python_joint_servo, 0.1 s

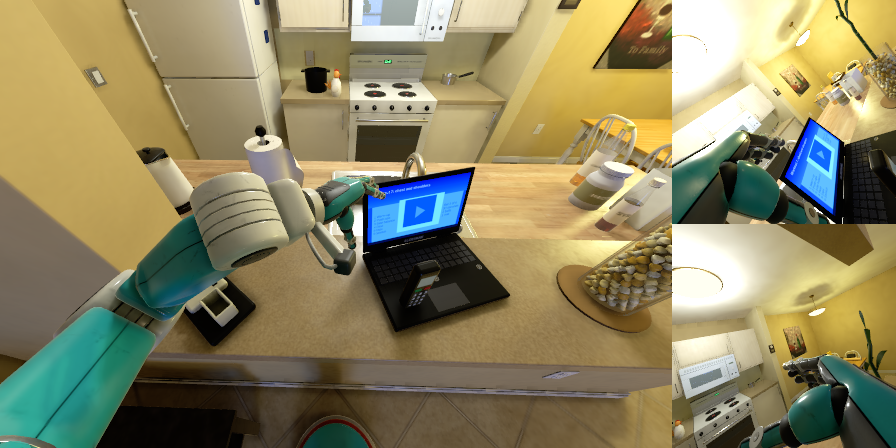R joints 85 63 -26 124 32 -91 113, 344 -256 549, 96 26 -15, 29 -90 32, 63, tips 10 -8 81, 14 69 82, 3 70 83, -8 70 80, -19 69 68. L joints 51 28 -44 135 37 -75 47, 312 -32 298, 26 -47 -85, -74 47 -48, 63, tips 10 8 81, 14 -69 82, 3 -70 83, -8 -70 80, -19 -69 68. Torso joints 621. Camera 100 1 503, 70 2 -71, 3 -100 0
right.servo_j([1.483, 1.104, -0.459, 2.160, 0.558, -1.596, 1.965])
right.gripper.move(0.063)
right.move_thumb(0.010, -0.008, 0.081)
right.move_index(0.014, 0.069, 0.082)
right.move_middle(0.003, 0.070, 0.083)
right.move_ring(-0.008, 0.070, 0.080)
right.move_little(-0.019, 0.069, 0.068)
left.servo_j([0.898, 0.481, -0.768, 2.357, 0.649, -1.312, 0.828])
left.gripper.move(0.063)
left.move_thumb(0.010, 0.008, 0.081)
left.move_index(0.014, -0.069, 0.082)
left.move_middle(0.003, -0.070, 0.083)
left.move_ring(-0.008, -0.070, 0.080)
left.move_little(-0.019, -0.069, 0.068)
torso.move(0.621)

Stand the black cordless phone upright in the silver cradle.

right.servo_j([1.482, 1.105, -0.458, 2.161, 0.559, -1.595, 1.965])
left.servo_j([0.986, 0.365, -0.959, 2.247, 0.585, -1.340, 0.677])
